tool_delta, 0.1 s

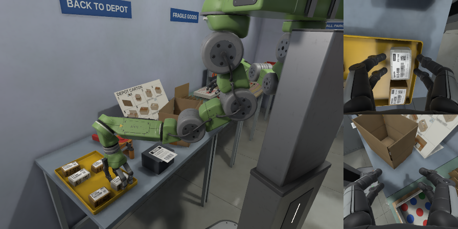R 295 389 1241, -65 70 -29, -41 0 91, 80, tips 19 -48 147, 18 48 147, -18 48 147, -18 -48 146. L -199 583 609, 12 99 -1, 80 -11 -59, 66, tips 18 42 147, 18 -40 146, -18 -40 147, -18 39 146. Base. Camera 614, 1 41 91, 100 -3 0

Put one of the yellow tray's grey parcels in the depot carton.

R500500500500500500499t499500500i500500500m500500500r500500501 L500500502500500500491t500495499i500508499m500508499r500492499 B500500500
